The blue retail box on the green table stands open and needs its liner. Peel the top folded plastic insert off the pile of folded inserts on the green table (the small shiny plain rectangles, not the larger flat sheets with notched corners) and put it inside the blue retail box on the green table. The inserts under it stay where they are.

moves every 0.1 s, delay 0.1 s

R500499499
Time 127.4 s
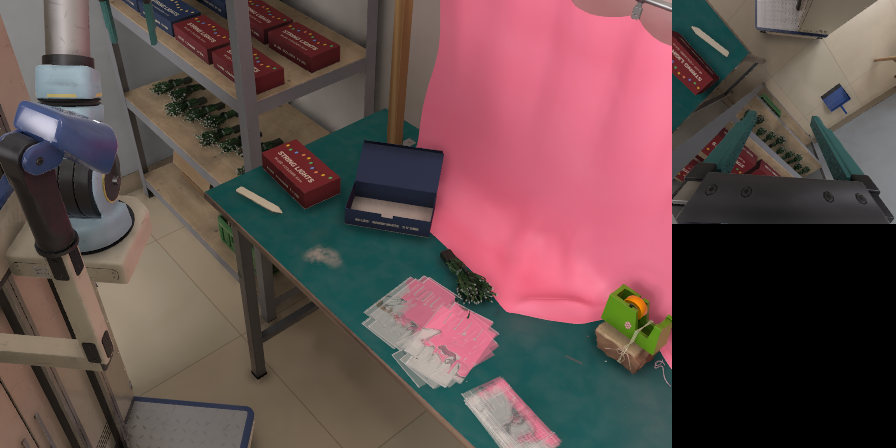C542 R388679599500600499400500510080e400581516

R505501494
R513503487500501500500
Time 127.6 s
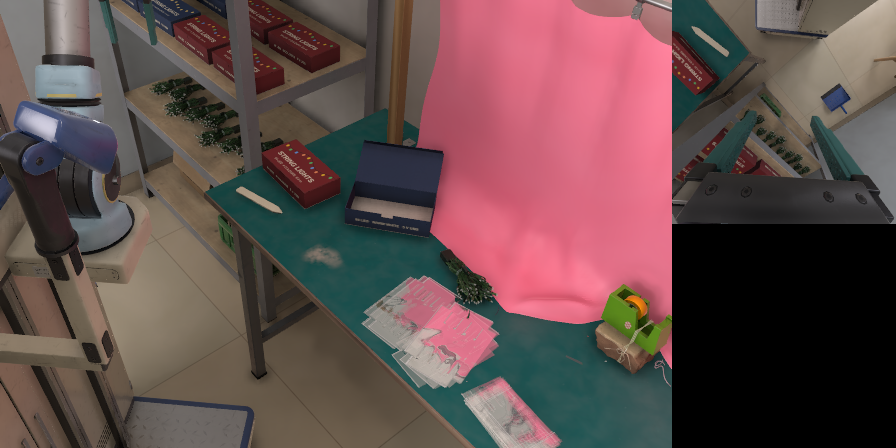C542 R389679598500600499400500510080e400581515

R522505479500502500500
R528507473500503500500
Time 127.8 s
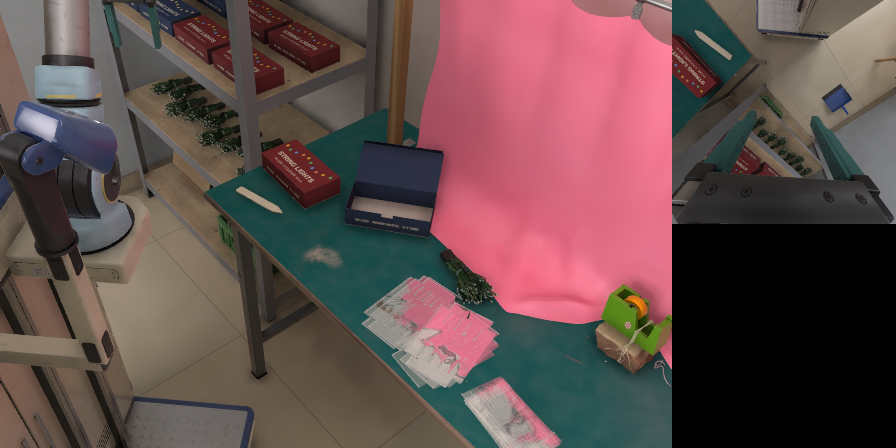C542 R394681593500600499401500511080e402579512

R533509468500504499500
R537510464500504499500
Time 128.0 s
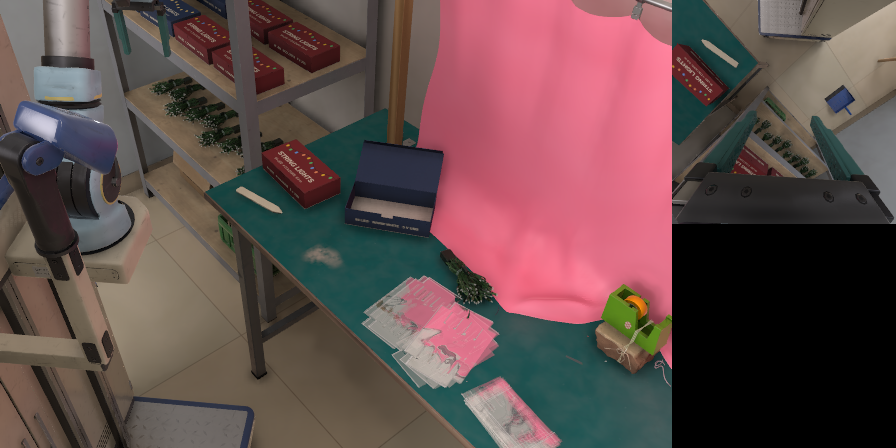C542 R401683587501600499401501514080e404576507

R540511461500504499500
R541511460500505499500
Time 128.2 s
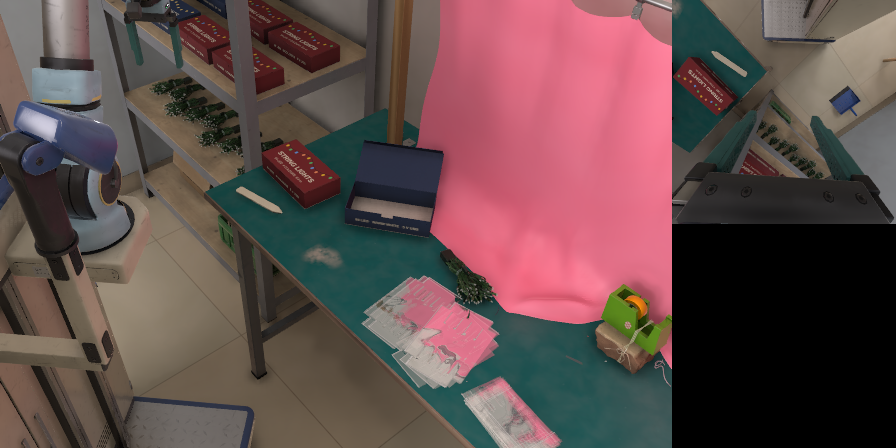C542 R410685578501600500401501517080e406574502

R540511461500506499500
R541511461499506499500
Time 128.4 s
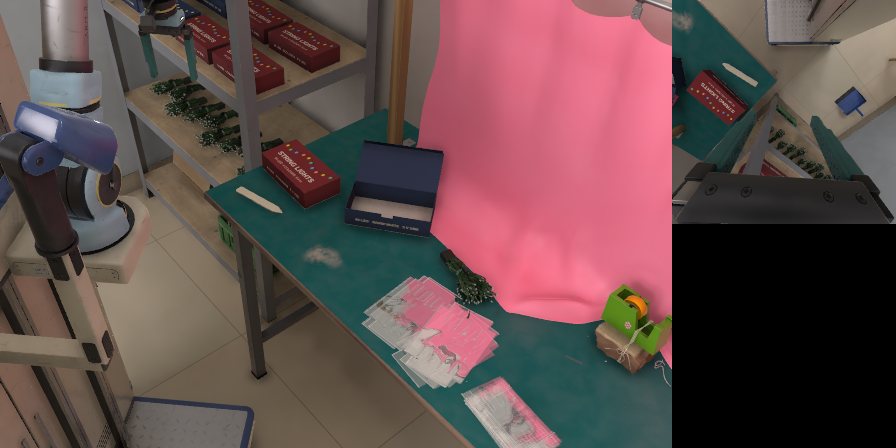C542 R419688569502600500402502522080e407572497

R541511461499506499500
R540511461500506499496
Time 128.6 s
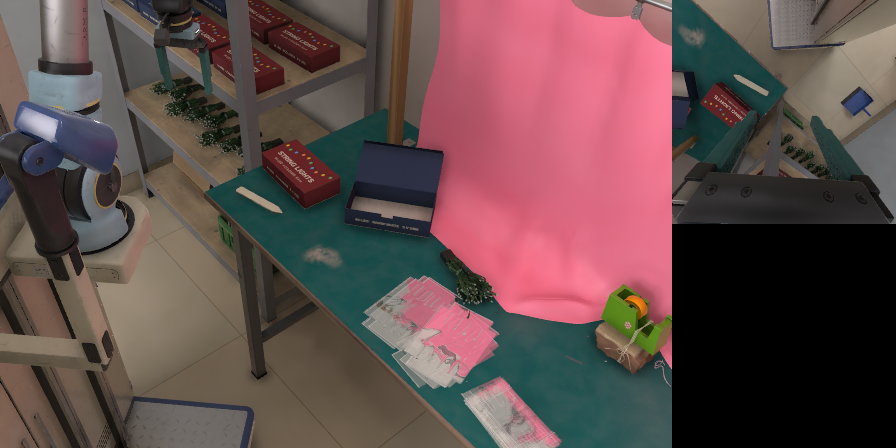C542 R428691561502600499403502526080e409570493

R540511461500507499500
R540511461499507499496
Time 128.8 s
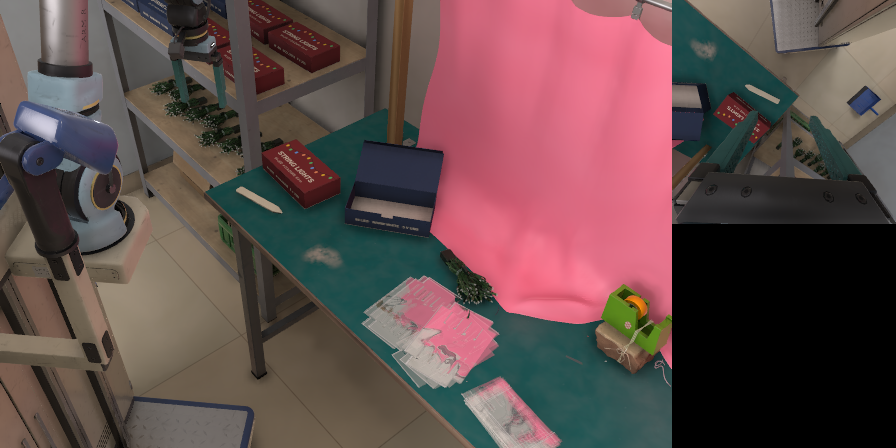C542 R436693552503600499405503531076e411570489

R540511460499507499500
R541511460499507499497
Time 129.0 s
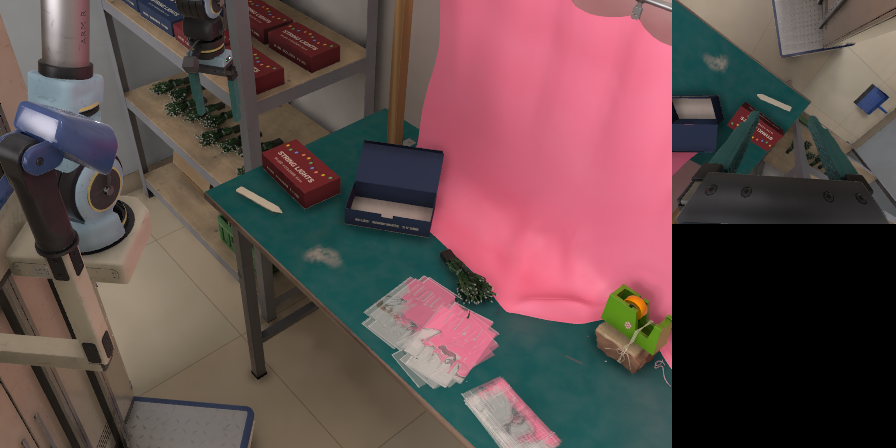C542 R445696543503600498407503536072e413569487

R541511461499507499500
R540511461499508498496
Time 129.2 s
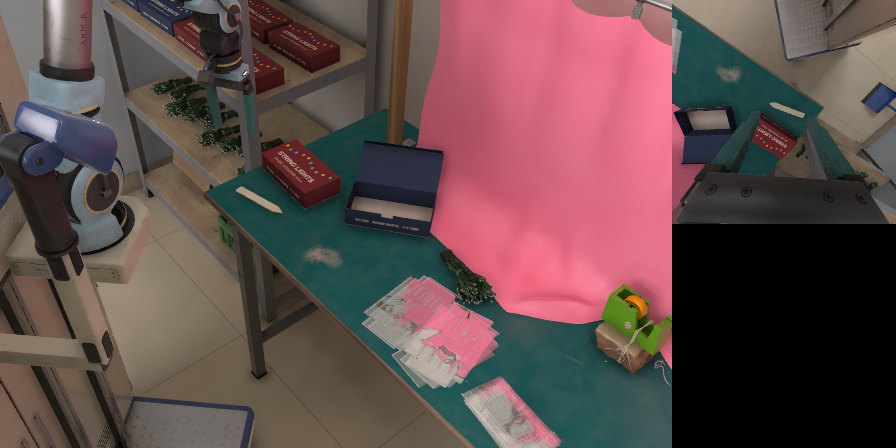C542 R454698535503600498409504541069e416569486

R540511460499508498500
R541511460500507499496
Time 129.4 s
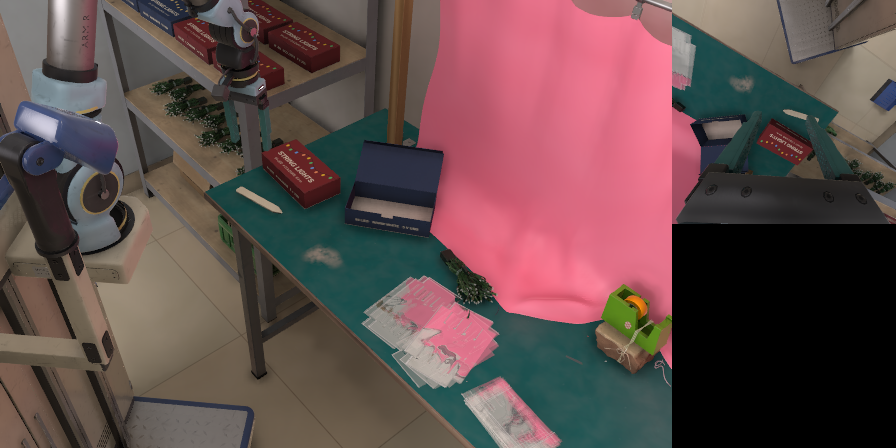C542 R463701526504600497412505547065e419570485

R541511460500508499500
R540511461499508498496
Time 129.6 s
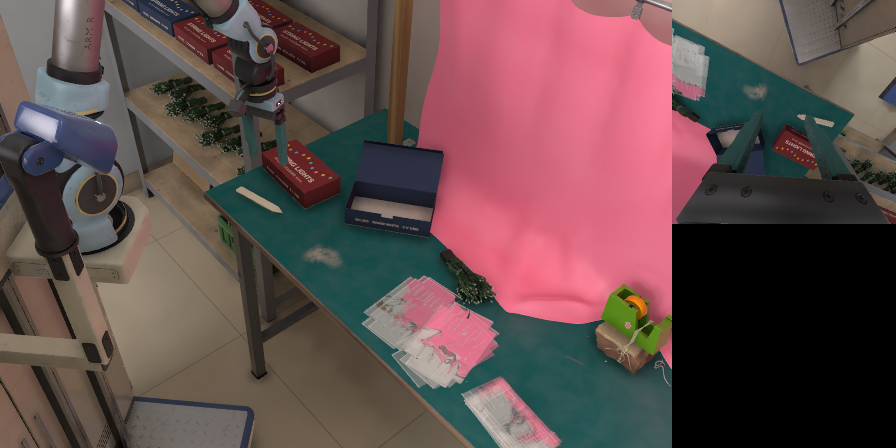C542 R472704517504600497415505552061e423571484

R540511461499508498500
R540511460499508499496
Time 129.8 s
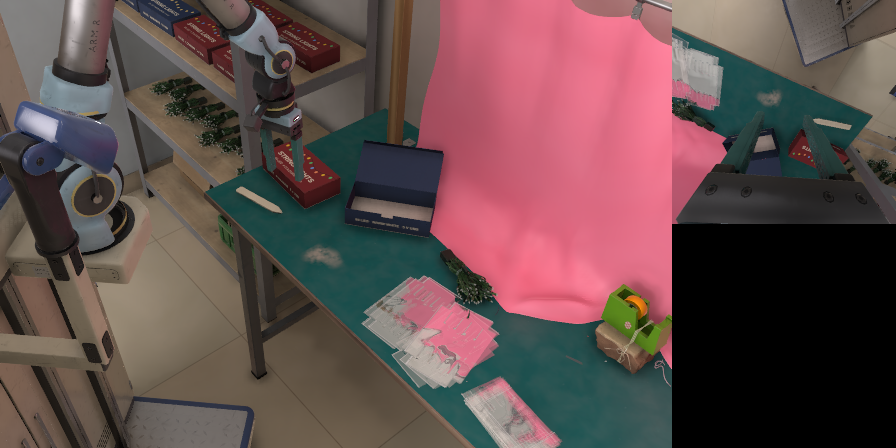C542 R479706511505600496417506556057e426571484

R540510461499507499500
R540511461499507499496
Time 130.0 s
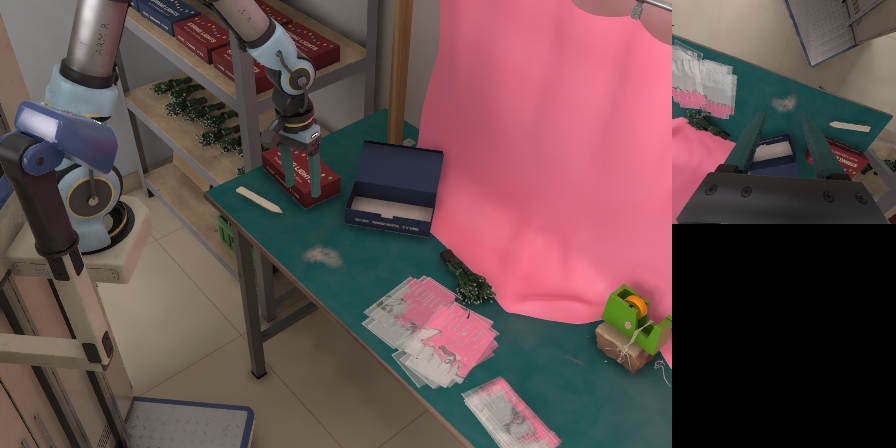C542 R488708502505600496421507560053e431573484

R540511460499508498500
R540511460499508498497
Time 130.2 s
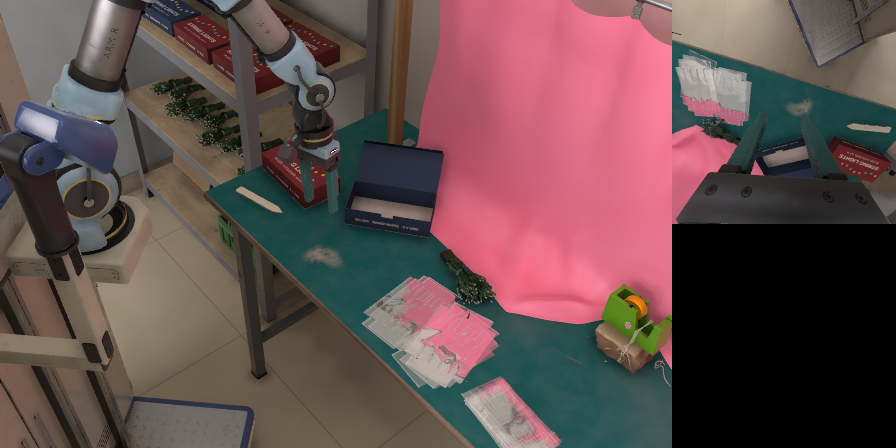C542 R499712491506600494425508566049e441577482

R540511461499507499500
R540511461499507499496
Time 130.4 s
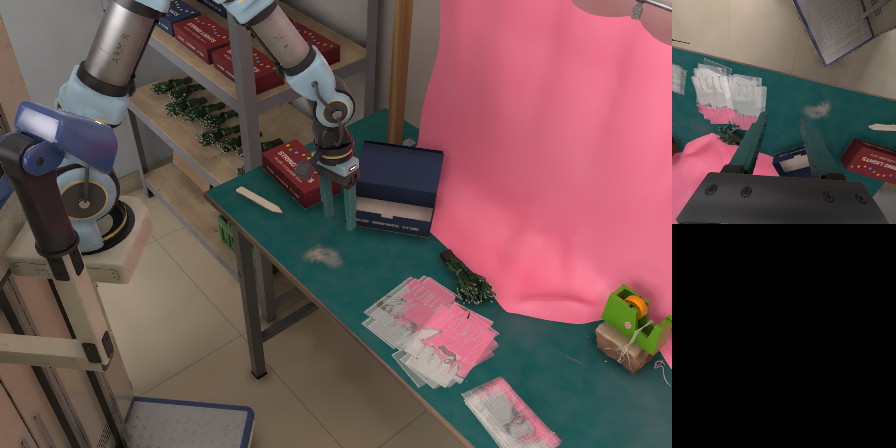C542 R508714482506600494429509570046e448580480

R539511460499506499500
R539512460499506499496
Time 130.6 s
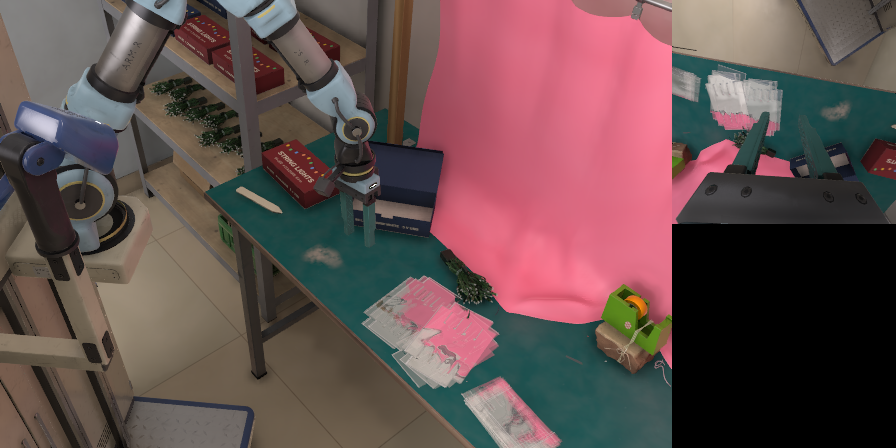C542 R517717473506600493433509573042e455584478

R539513461499506499500
R539514462499506499500
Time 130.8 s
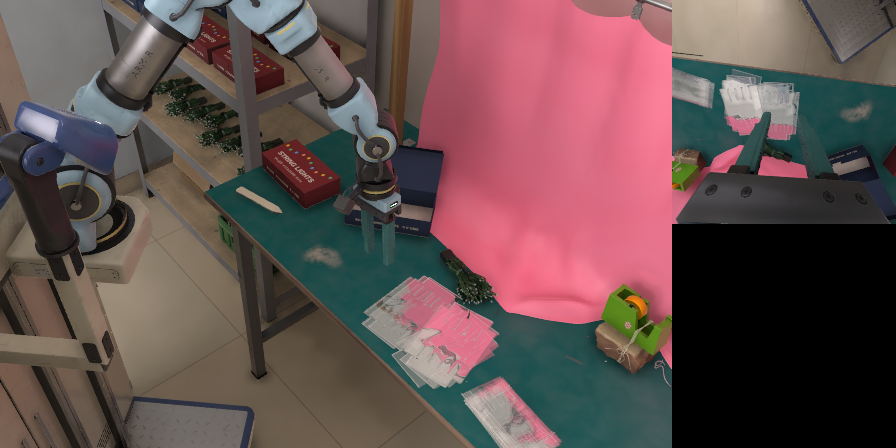C542 R526720465506599492436510576038e463589474

R539515462500506499500
R538515461500506499500
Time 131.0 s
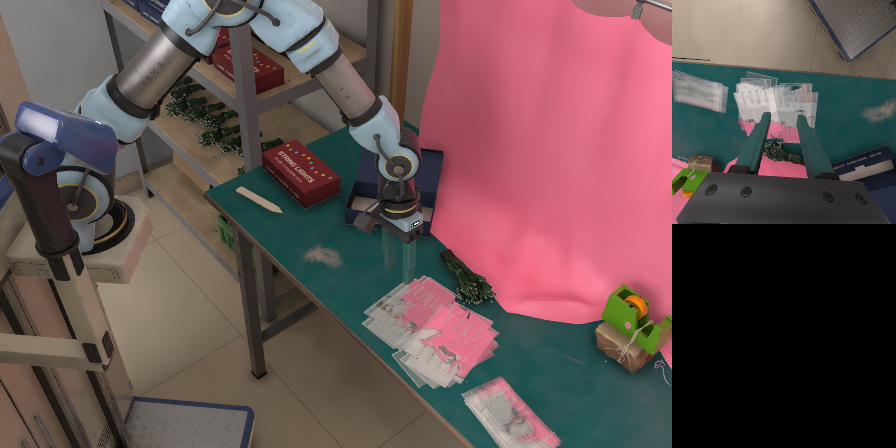C542 R534724456506599491440510579038e470594470

R538516461499505498500
R538517462499504499497
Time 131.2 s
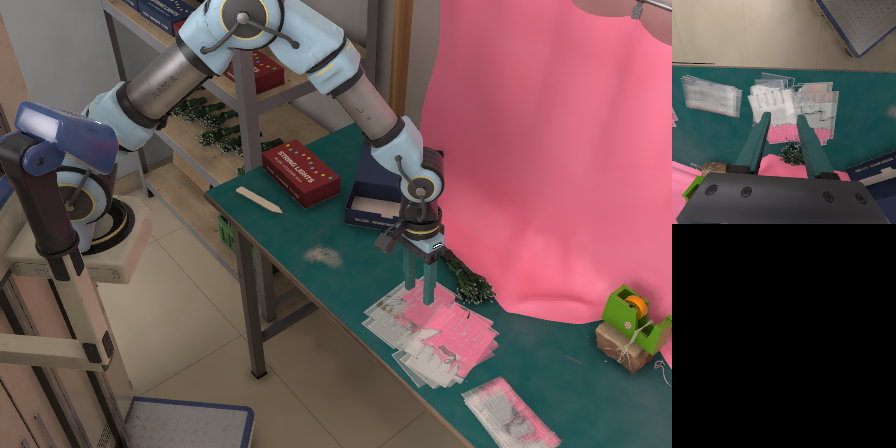C542 R543727447506599491443511582038e476601466

R538518463499504499497
R538519463499504499500
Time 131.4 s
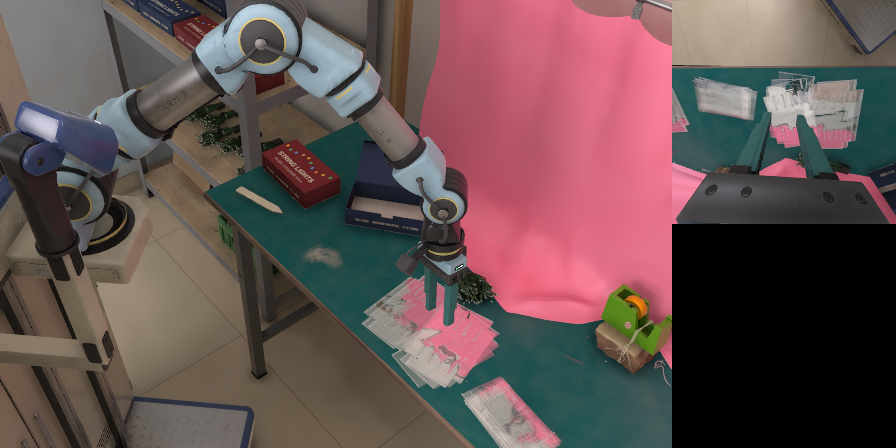C542 R551732439506599490446512583035e482608462

R536519465
R533518467
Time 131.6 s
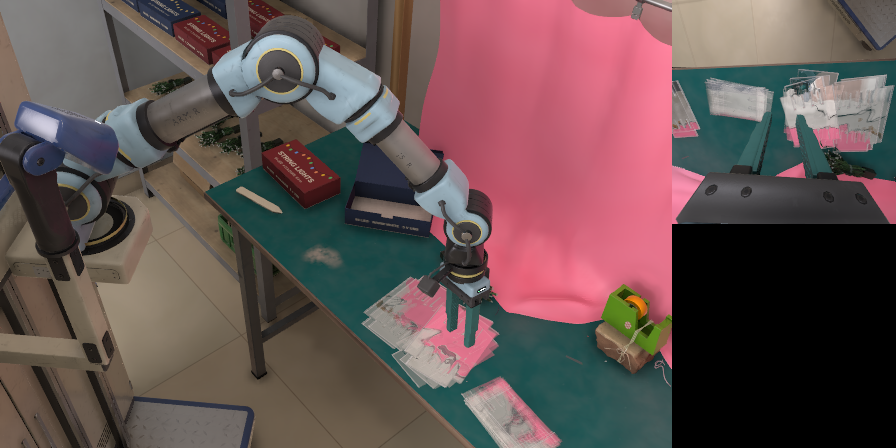C542 R560736431505599489448512584035e487617457

R528516472
R523514478
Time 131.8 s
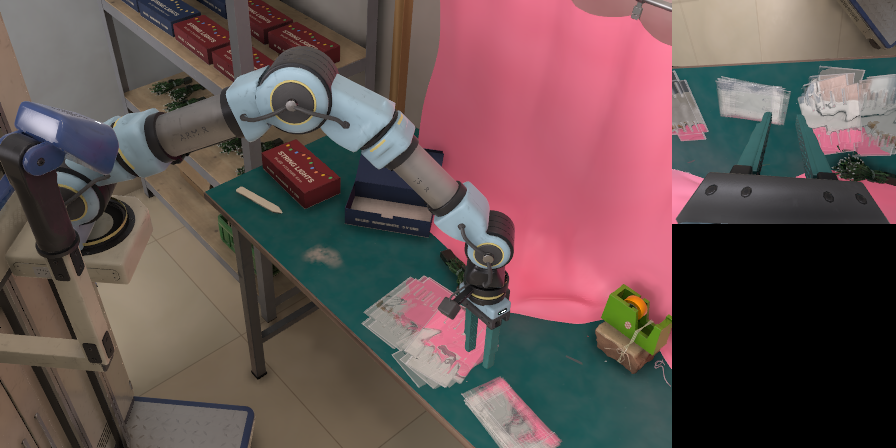C542 R566740424505599489448512584035e491626452

R517510483
R512507489
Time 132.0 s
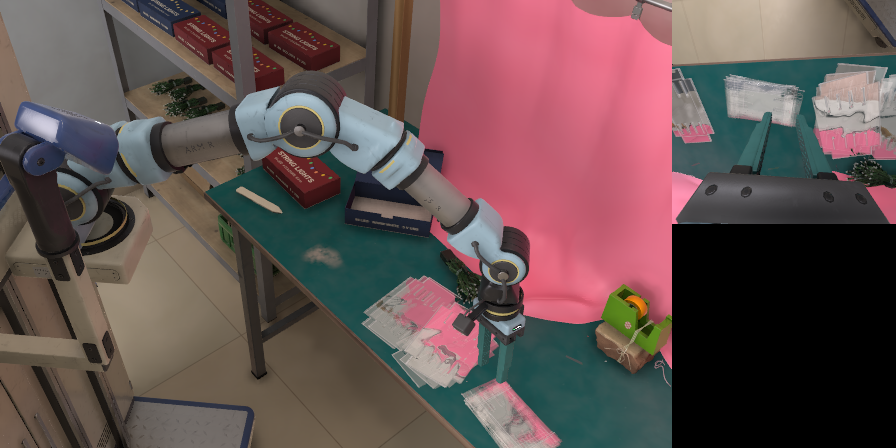C542 R570743421505599490448512584035e493632449

R507504493
hold
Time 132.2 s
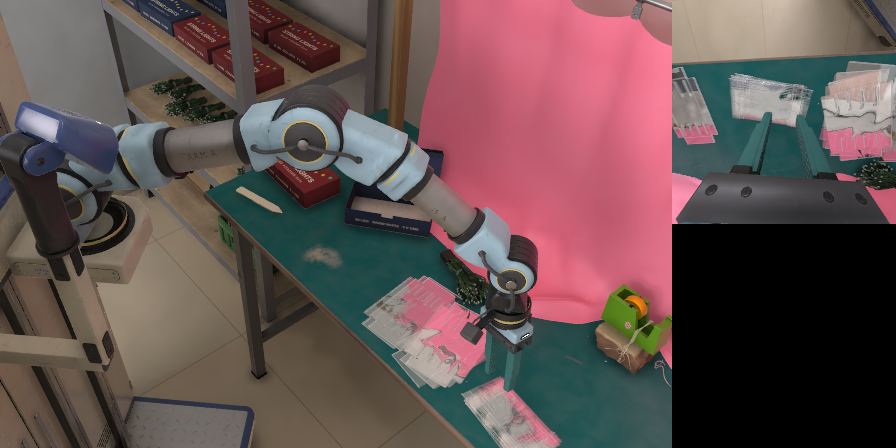C542 R572744419506599489448512584035e494635448

hold
hold
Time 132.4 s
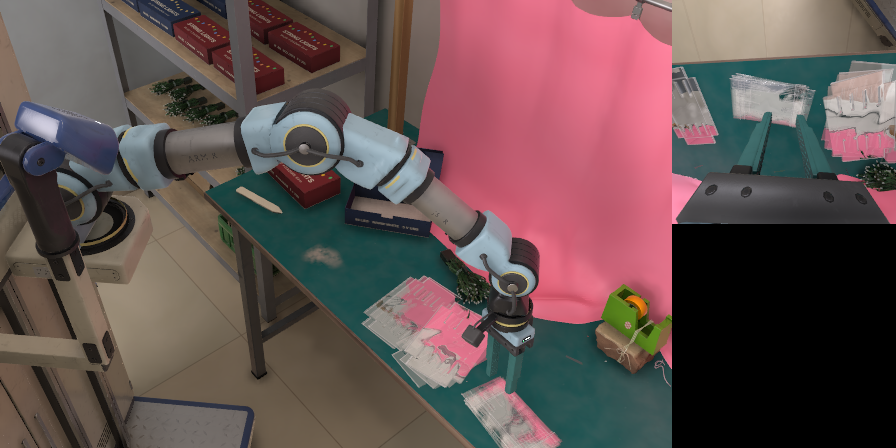C542 R572744419506599489448512584035e494635448

hold
R499498500
R499497500
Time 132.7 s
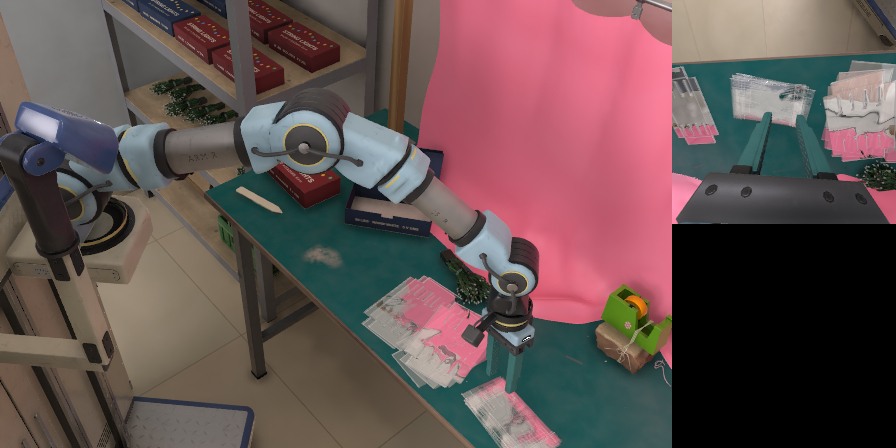C542 R572744419506599489448512584035e494634448

hold
hold
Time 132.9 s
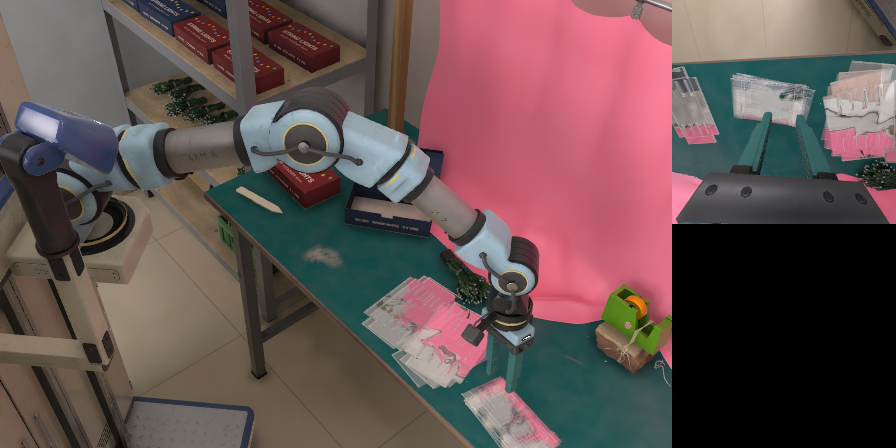C542 R572744419506599489448512584035e494634448

R499500501
R498505502
R497511503
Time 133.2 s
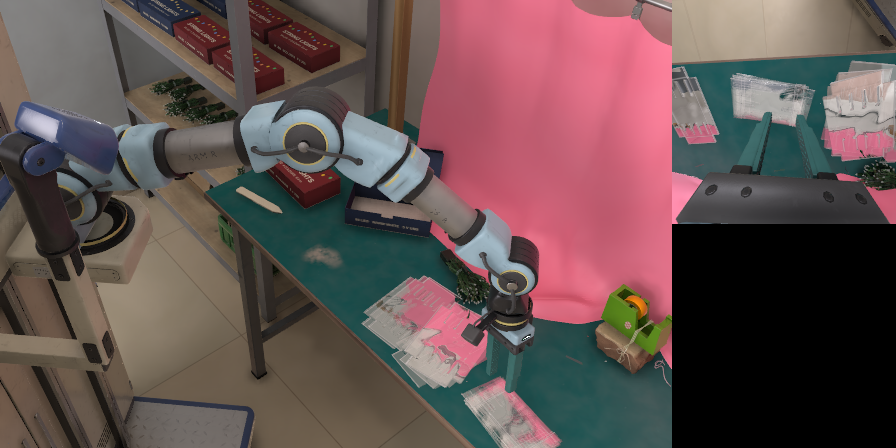C542 R572744419506599489448512584035e494634448

R497516504
R497518505500500499500
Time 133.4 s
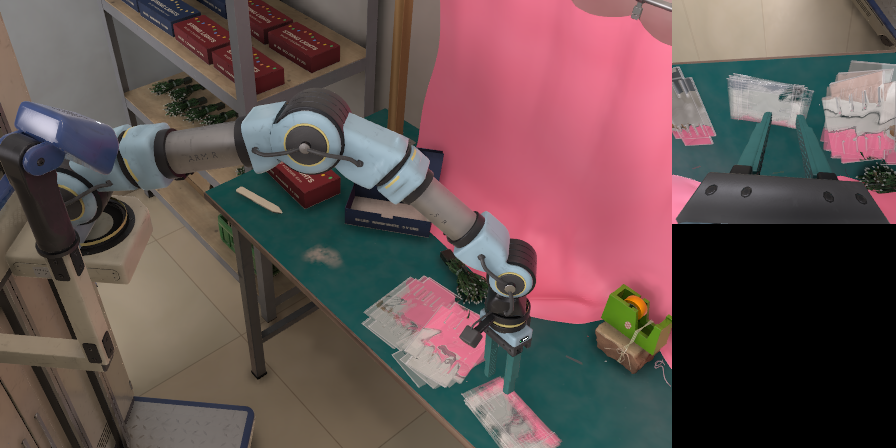C542 R571747420506599489448512584035e495636449

R496519505
R497518503
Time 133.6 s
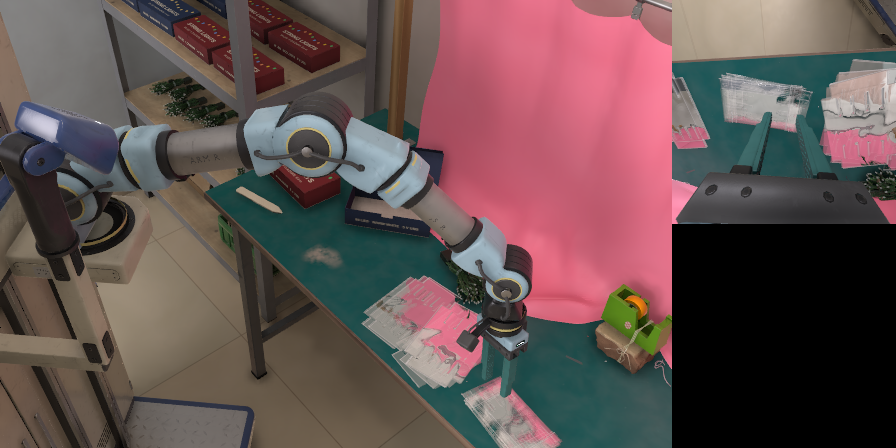C542 R571752421507599489448512584035e495638449

R498517502
R499514501
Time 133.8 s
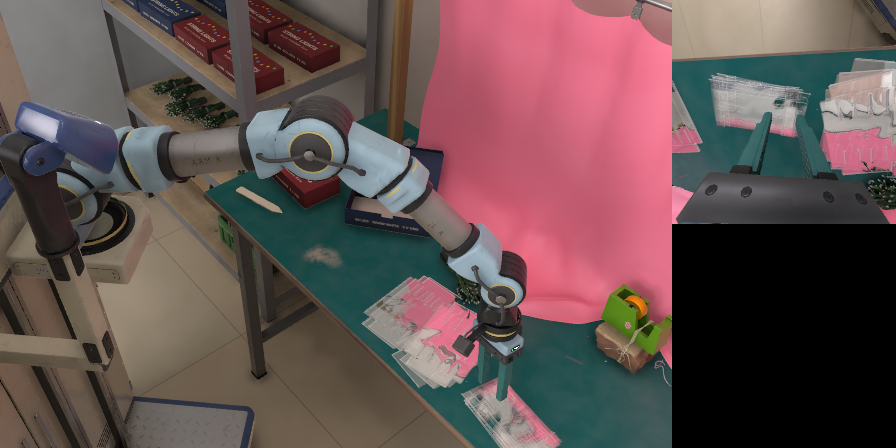C542 R570756422507599489448513584035e496640449

R499510500
R499506500
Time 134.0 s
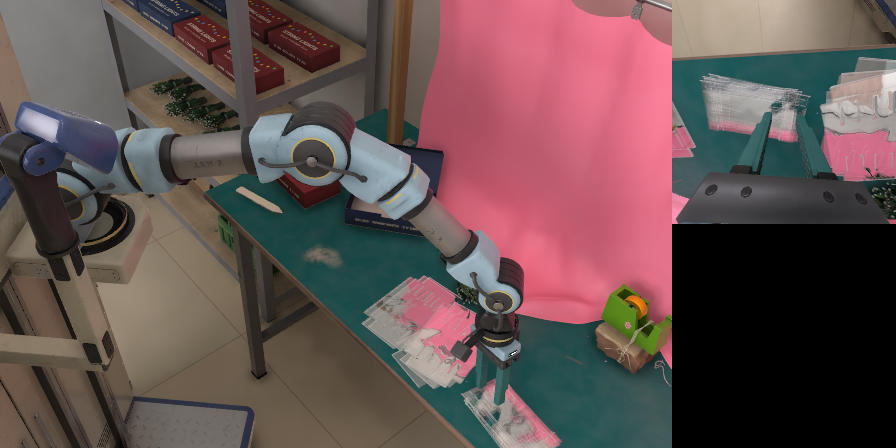C542 R570758422507599489448512584035e496641449

R499503501
R498500503500500500493
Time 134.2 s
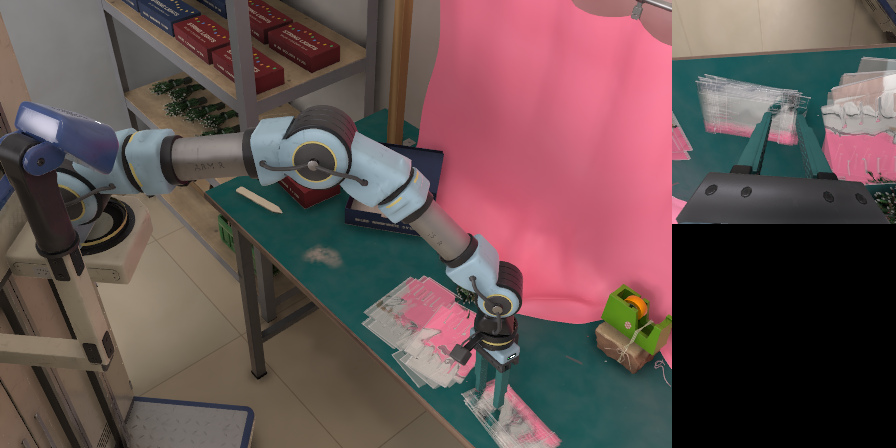C542 R570760422507599489448513584035e496642449

R497499504
R497498504500500500485
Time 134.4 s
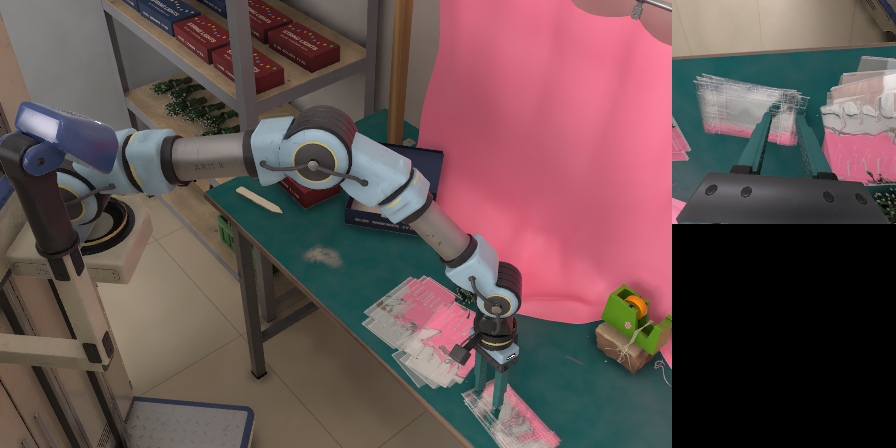C542 R570760423507599489448513584035e496642450

R497499503
R497499503500500500478
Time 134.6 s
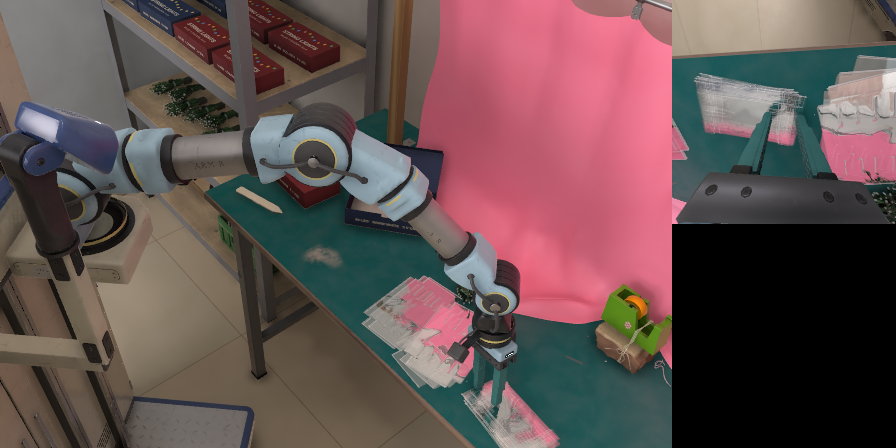C542 R569760424507599489448513584035e496641450

R497499503
R498499503
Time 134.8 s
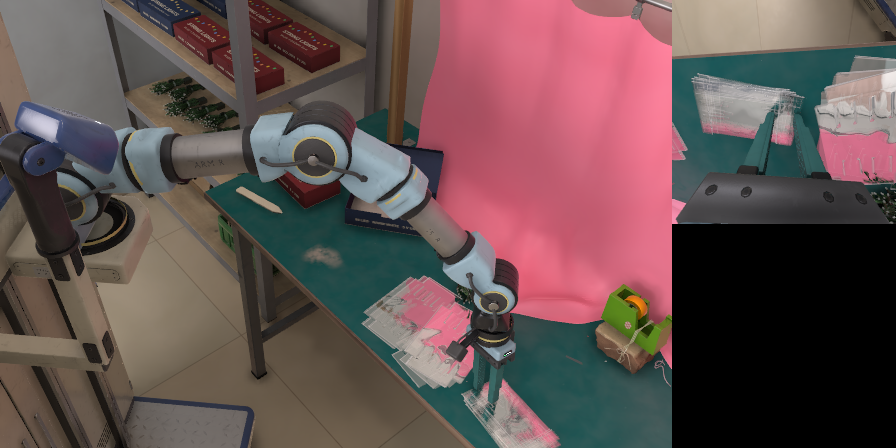C542 R569760424507599489448512584019e496641451

R499499502500500500497
R499499501
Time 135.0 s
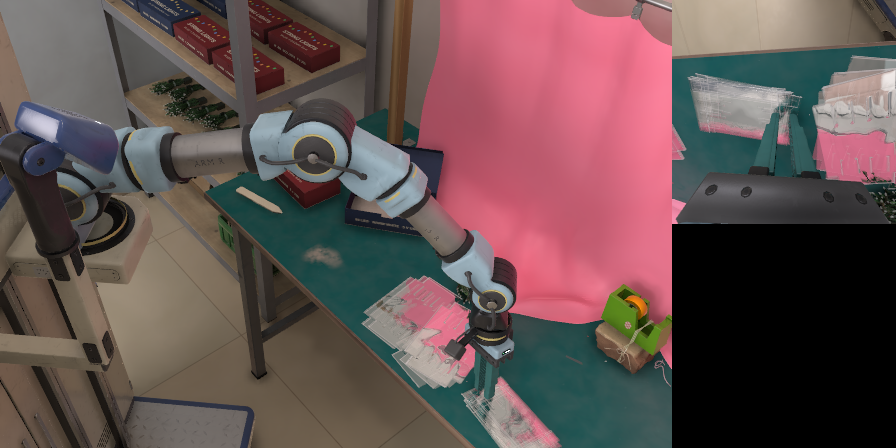C542 R568760425507599489448512584012e496641451

R499499500500500500494
R499499500501500500494
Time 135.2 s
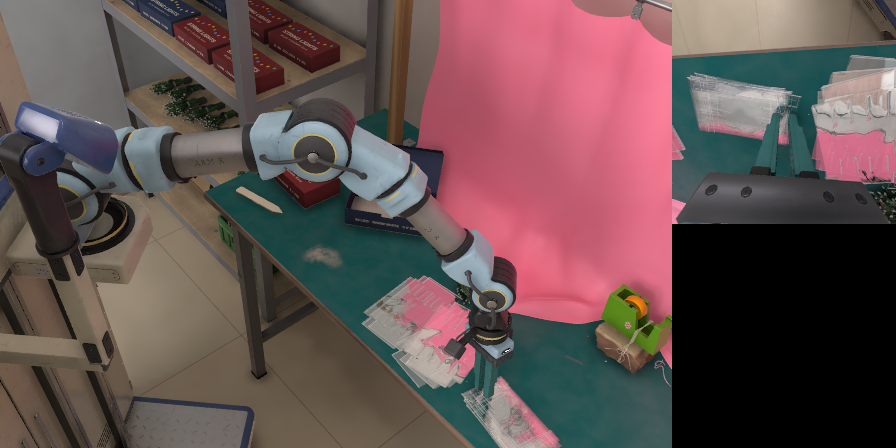C542 R568760425506599489448512584008e496640451

hold
R500499500500500500506
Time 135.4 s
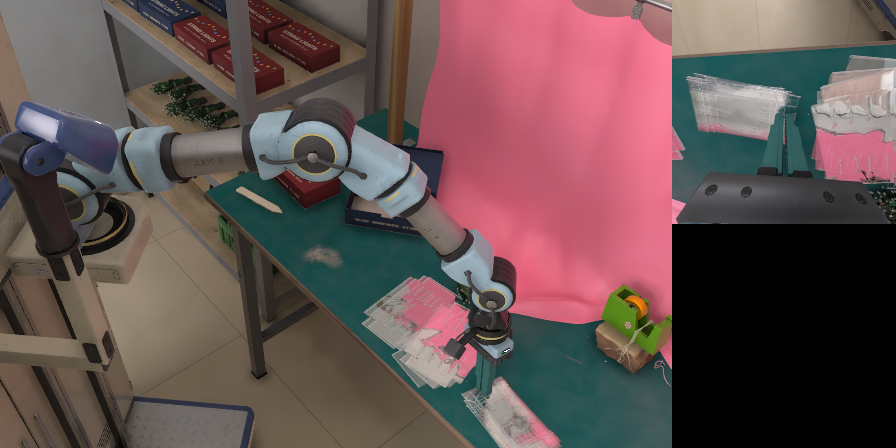C542 R568760425506599490448512585002e496640451

hold
hold
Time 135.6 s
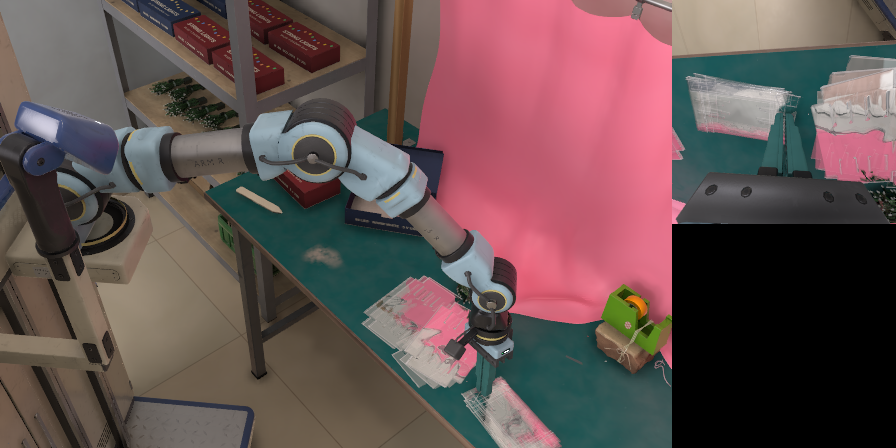C542 R568760425506599490448512585006e496641451

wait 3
R499492500
R499483499
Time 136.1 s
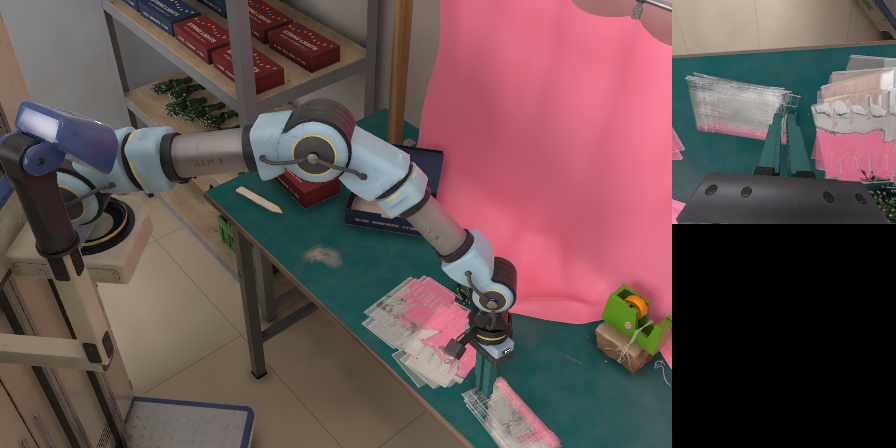C542 R568760425506599490448512585006e496640451

R500475498
R502469496
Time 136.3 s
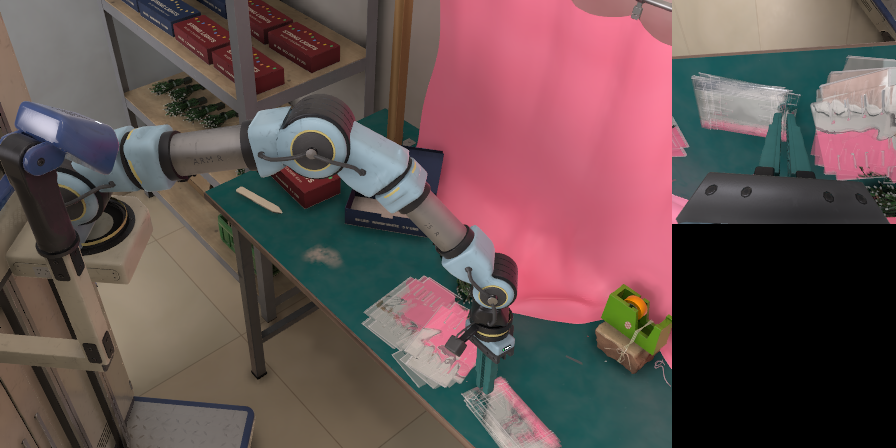C542 R568756425506599490448512585006e495636451

R505462492
R506457488
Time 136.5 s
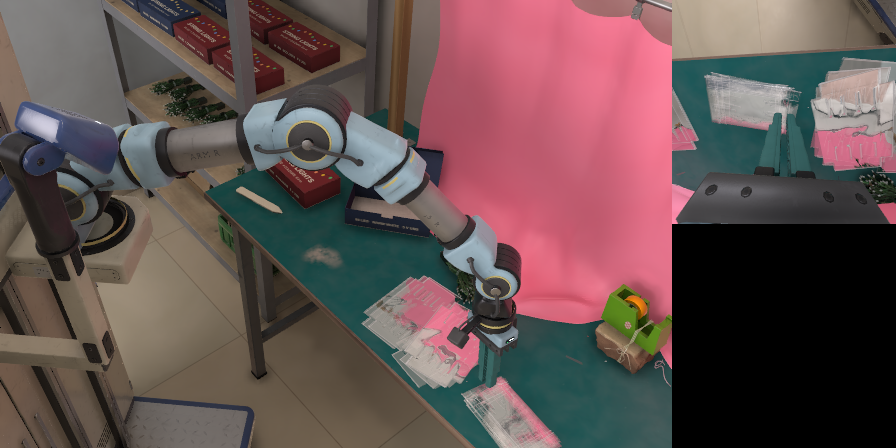C542 R569748424506599490448512585006e493632450

R508456485
R509457483e495490495
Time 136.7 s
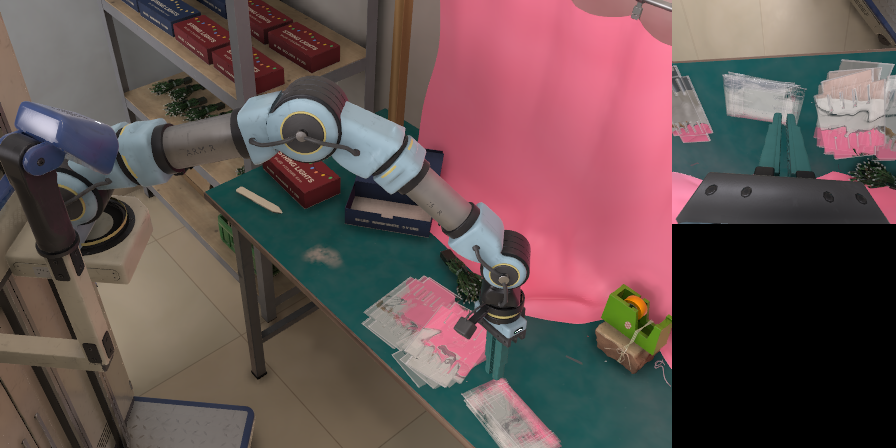C542 R571739421507599490448512585006e492628449

R508460485
R507465489
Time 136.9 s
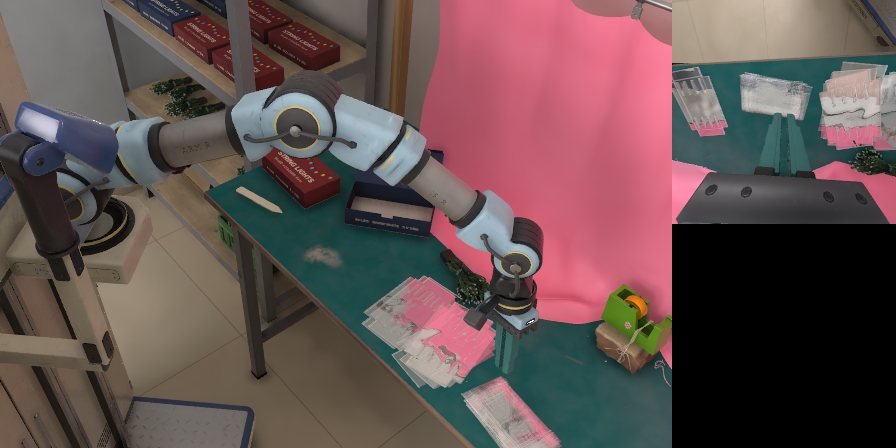C542 R572732418506599490448512585006e491627448

R505472490
R503479493
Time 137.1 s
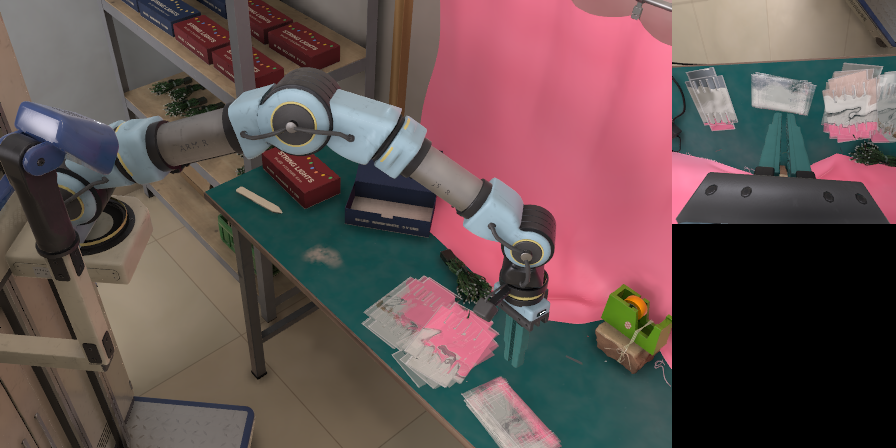C542 R574724415506599490448512585006e491626447

R501488497
R500495499
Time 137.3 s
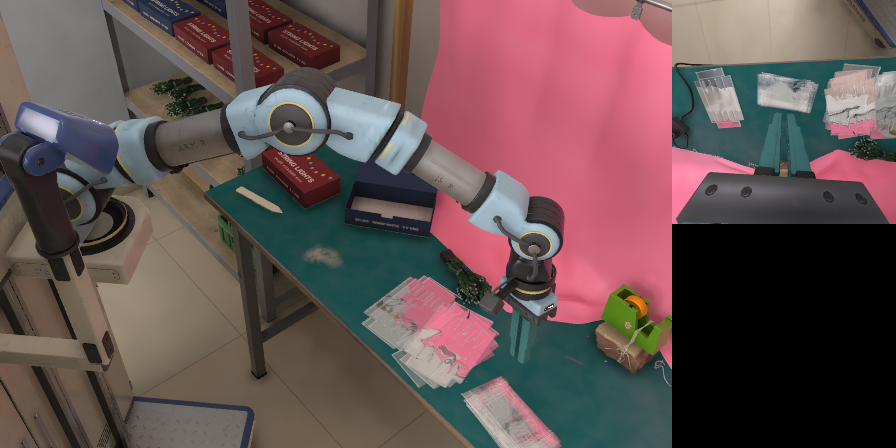C542 R575718413506599490448512585006e490625446

hold
hold
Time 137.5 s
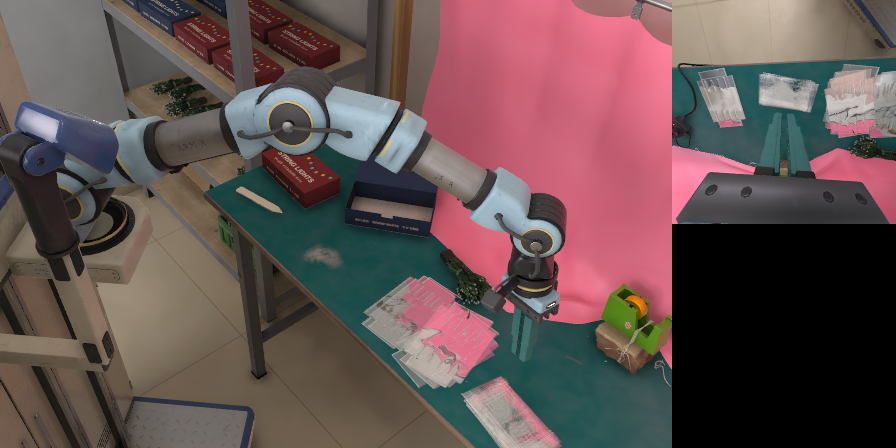C542 R575718413506599490448512585006e490625446

hold
hold
R498509503
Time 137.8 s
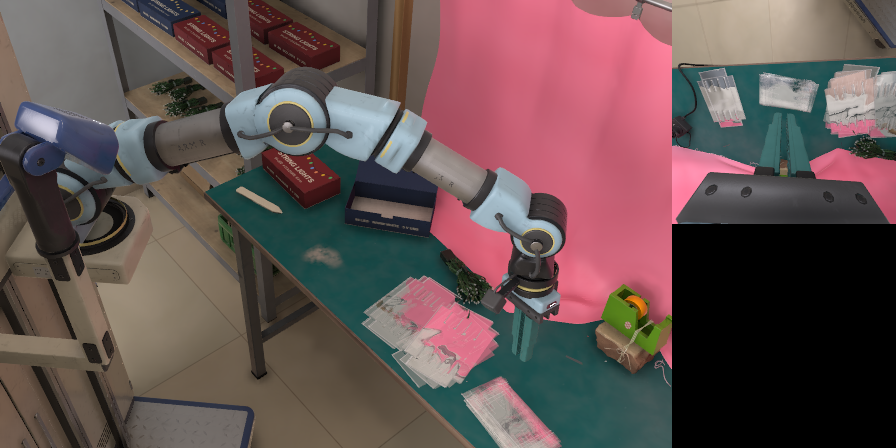C542 R575718413506599490448512585006e490625446

R496520505500500500510
R495528507
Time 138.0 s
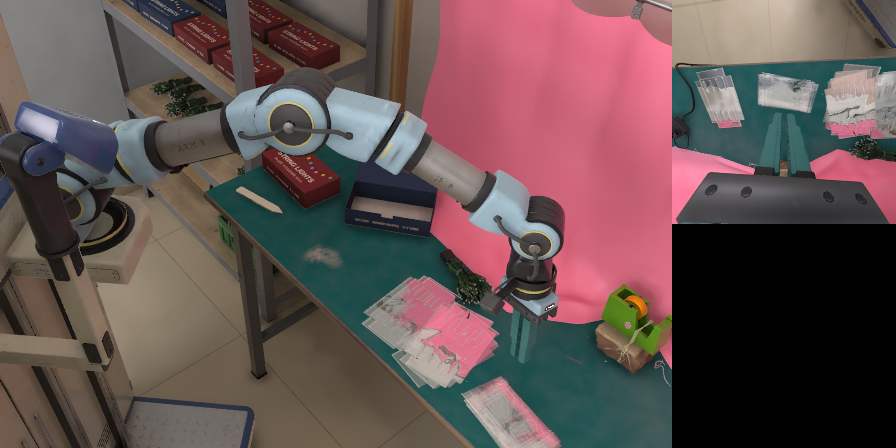C542 R575723414506599490448512585007e491626447

R494532508499500499524
R493535510
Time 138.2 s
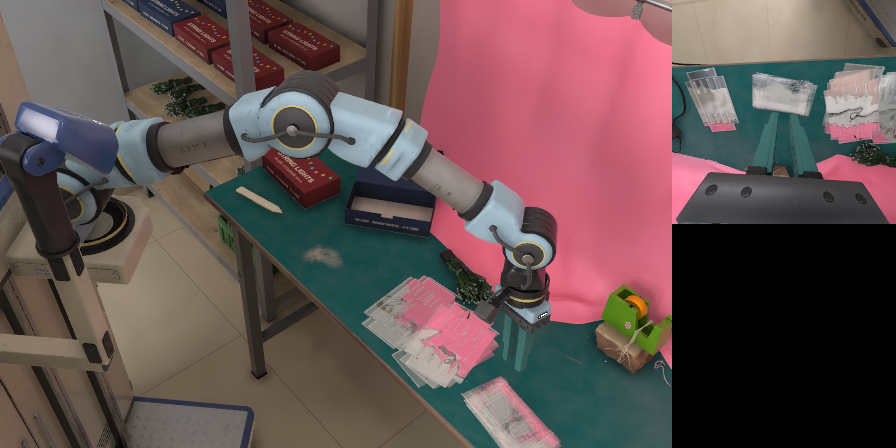C542 R574730416507599489448513584025e492628448

R493535510500500500510
R494530509
